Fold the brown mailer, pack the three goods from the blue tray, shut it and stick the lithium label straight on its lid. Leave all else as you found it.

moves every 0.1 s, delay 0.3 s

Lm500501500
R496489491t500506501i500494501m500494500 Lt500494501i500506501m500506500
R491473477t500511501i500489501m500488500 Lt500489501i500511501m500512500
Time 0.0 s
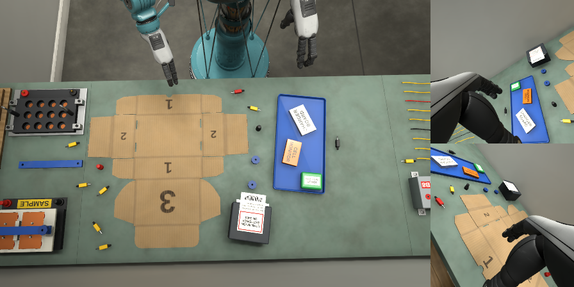C576 R461716370500600500536500407096t515488623i521606624m504606625e405680446 L547669359500600500465500594096t515512623i521394624m504394625e605629412

R491472476t500511501i500488501m500488500 Lt500489501i500512501m500512500
R495485487t500512500i500488500m500488500 Lt500488500i500512500m500512500
Rt500512500i500489500m500488500 Lt500488500i500511500m500512500
Rt500512500i500489500m500488500 Lt500488500i500511500m500512500
Rt500513500i500489500m500488500 Lt500488500i500511500m500512500
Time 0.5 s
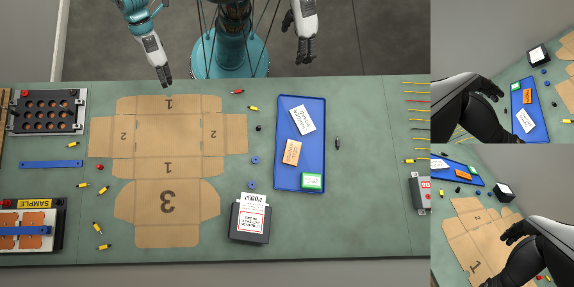C576 R458708362500600500536500407080t515499624i521594626m504595625e402677438 L547669359500600500465500594080t515501624i521406626m504406625e605629412

Rt500511500i500489500m500488500 Lt500489500i500511500m500512500
Rt500510500i500488500m500488500 Lt500490500i500512500m500512500
Rt500509500i500494500m500495500 Lt500491500i500506500m500505500
Rt500502500i500495500m500495500 Lt500498500i500505500m500505500
Rt500503500 Lt500497500m500502500 B499498498
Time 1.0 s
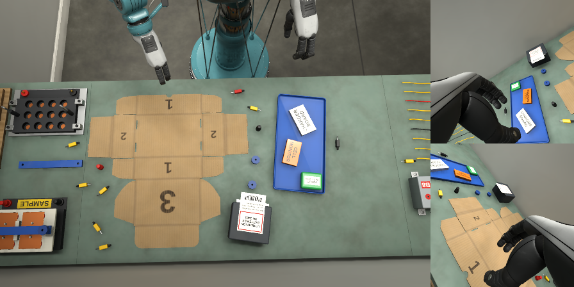C576 R458708362500600500536500407044t515517624i521576626m504576625e402677438 L547669359500600500465500594044t515484624i521424626m504424625e605629412

Ri500497499m500498499 Li500503500 B498490492
Rt501511498i500492498m500496499 Lt501488498i500508498m500504499 B495478484
Rt500501500i500499500m500499500 Lt500499500i500501500m500501500 B492465475
Ri500502501m500500501 Lt499500500i500498500 B489455467
Rt499496501i500504501 Lt499504501 B487448461
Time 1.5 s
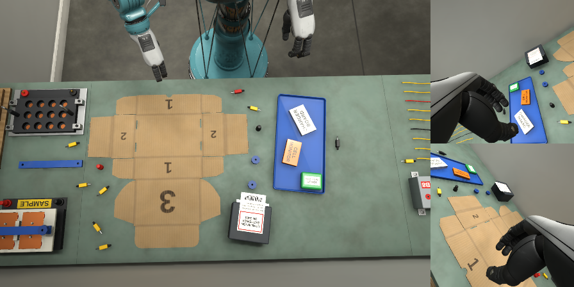C576 R454707363499600500534500406031t515523624i521569625m504569625e400677438 L544669359500600500466500594031t515477624i521431626m504430625e603629411

Rm500501500 Lm500499500 B485442457
B484439454
B484439454
B484442456
B486446459
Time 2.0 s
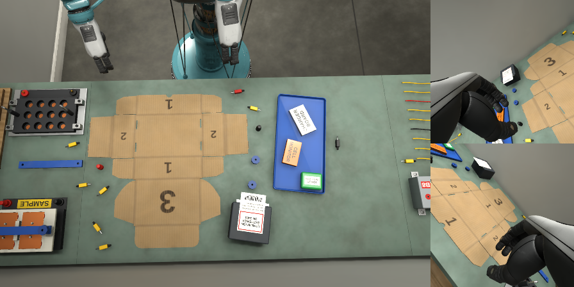C576 R411707371500600500521500402030t515524625i521569625m504569625e371677452 L499669354500600500480500598029t515476625i521431625m504431625e569629399

B488453464
B491462472
B493474480
B496486489
hold
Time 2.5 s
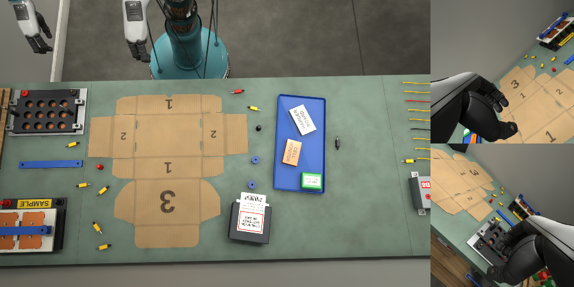C576 R362708388500600500504500400030t515524625i521569625m504569625e334677477 L446669357500600500496500600030t515476625i521431625m504431625e519629389

hold
hold
hold
hold
hold
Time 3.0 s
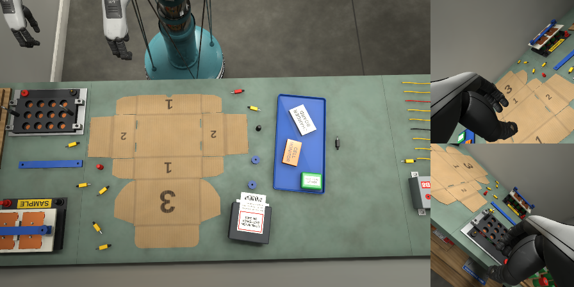C576 R358708390500600500503500400030t515524625i521569625m504569625e331677480 L442669358500600500498500600030t515476625i521431625m504431625e514629389

hold
hold
L500501500
L503503499501500501500
L506508497502501503500e511513499
L510512495503501505500e517524499
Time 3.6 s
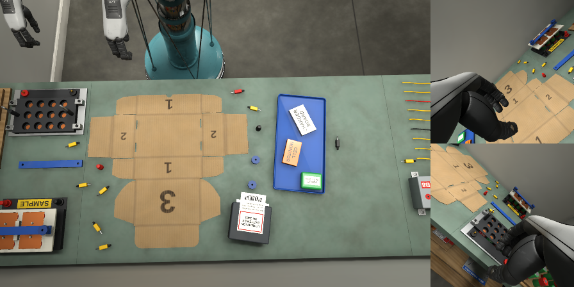C576 R358708391500600500503500400030t515524625i521569625m504569625e330677480 L441669358500600500498500600030t515476625i521431625m504431625e514629389

L515516494503501506500e522531500
L520521492503500507500e527536502
L526525491503500508500e531542506
L532529491502499508500e534546511
L539532492502497507500e537548518
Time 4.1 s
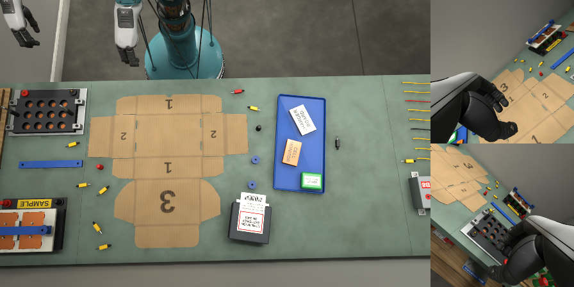C576 R358708391500600500503500400030t515524625i521569625m504569625e330676480 L446675356493600504499496600030t515476625i521431625m504431625e520638389

L545536494501496505500e538549524
L551538496500495504500e539547531
L556540499499494501500e539543536
L559538503498494499500e538537540
L560536507497494496500e536531543
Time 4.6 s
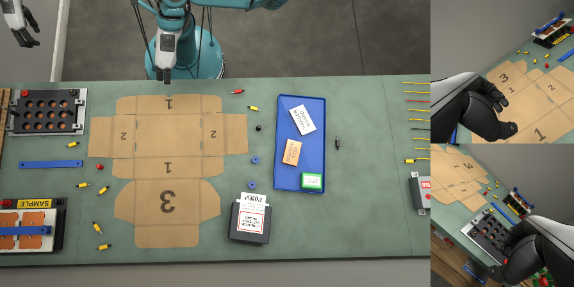C576 R358708391500600500503500400030t515524625i521569625m504569625e330677480 L465691352480598507496492600030t515476625i521431625m504431625e538661396

L560533511497495494500e533524544
L557529513497495492500e530516543
L552524515497496491500e526510539
L545518515498497491500e522506534
L538513514499498492500e517503528
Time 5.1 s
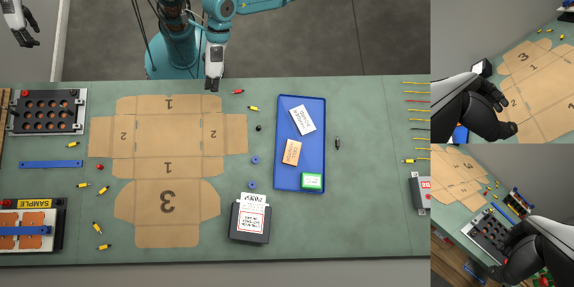C576 R358708391500600500503500400030t515524625i521569625m504569625e330677480 L498711356486599500485498599030t515476625i521431625m504431625e560681421

L529509511499499493500e513501522
L520506508499500494500e509500515
L512503505e505500509
L505501502e502499504
hold
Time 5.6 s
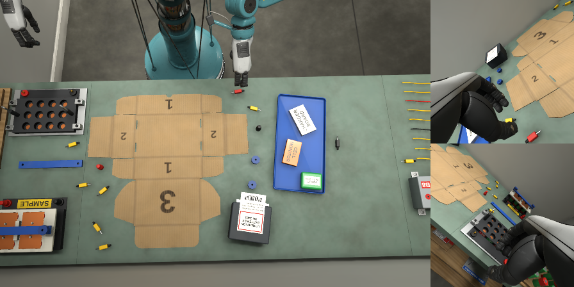C576 R358708391500600500503500400030t515524625i521569625m504569625e330677480 L516717362499600497482503598030t515476625i521431625m504431625e568682434

hold
hold
R515502483497500500500 L500512500
R529504466494499500500 L500524500
R536505458493499500500 L500532500
R537506458493499499500e504515452 L500529499
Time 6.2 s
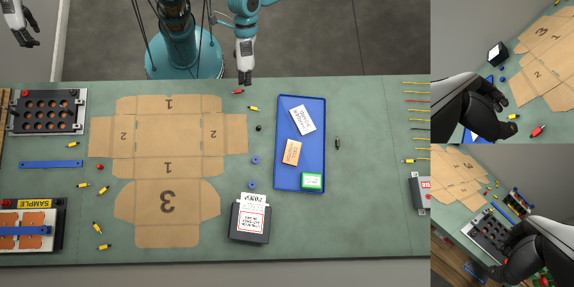C576 R358708390500600500502500400030t515524625i521569625m504569625e330677478 L518718363500600497482503598030t515476625i521431625m504431625e569682436

R537505458492499499500e516527455 L500518500
R537505458492498499500e526533458
R537505457492498499500e532532461 L500501500
R537506457492499499500e535530463
R535507456492499499500
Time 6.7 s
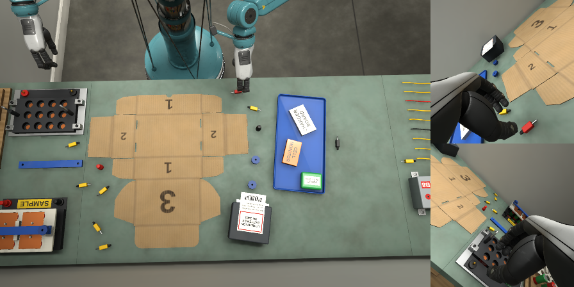C576 R375710371500599489504489401030t515524625i521569625m504569625e331682458 L518730363501600497482503598030t515476625i521431625m504431625e568686439

R532509456492498499500
R529511454491498499500
R526513453491499499500
R523515452490499499500
R520516451490498499500
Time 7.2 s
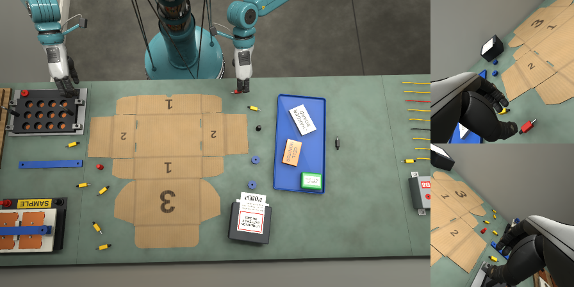C576 R394714346502597475507475403030t515524625i521569625m504569625e351697436 L518730363500600497482503598030t515476625i521431625m504431625e568686439

R518518450490498499500
R517518450490498499500
R517518450490499499500
R517517453491499499500
R512511470494499500500
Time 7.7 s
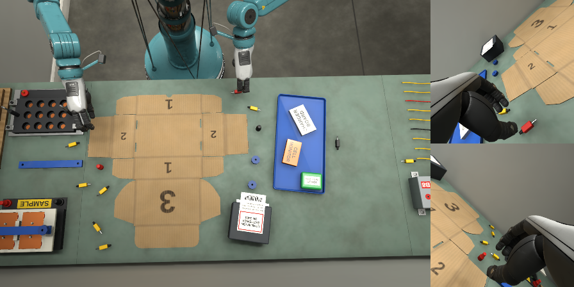C576 R404722320504591460508459409030t515524625i521569625m504569625e367699423 L518730363501600497482503598030t515476625i521431625m504431625e568686439

R505505489
hold
hold
hold
hold
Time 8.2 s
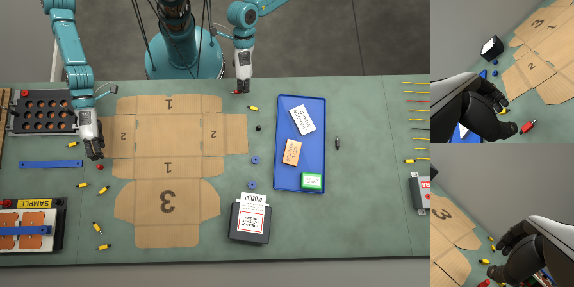C576 R410727304505587451510450414030t515524625i521569625m504569625e377697416 L518730363500600497482503598030t515476625i521431625m504431625e568686439

hold
R501500500
hold
hold
hold
L500514500
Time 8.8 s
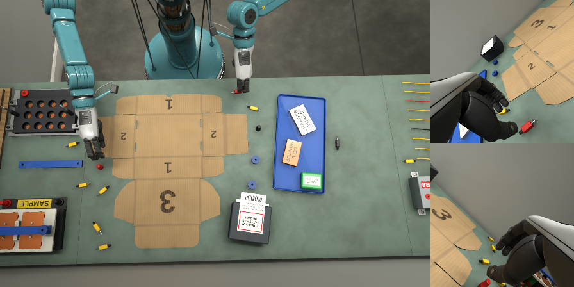C576 R410727304505587450510450414030t515524625i521569625m504569625e377698416 L518730363500600497482503598030t515476625i521431625m504431625e568686439

L500528500
L500535501
L500533501
L499526501
L500518501e497504501
L500512500e498501500
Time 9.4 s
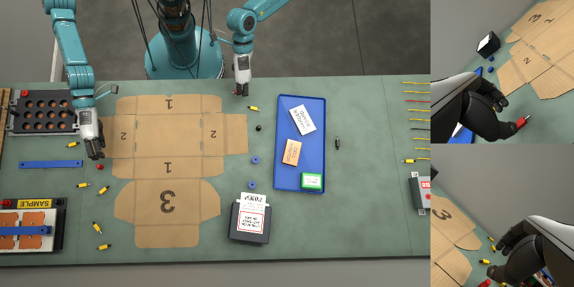C576 R410727304505587450510450414030t515524625i521569625m504569625e378698416 L518739363500600497482503598030t515476625i521431625m504431625e566689441

L500510500
hold
hold
hold
Lt501500500
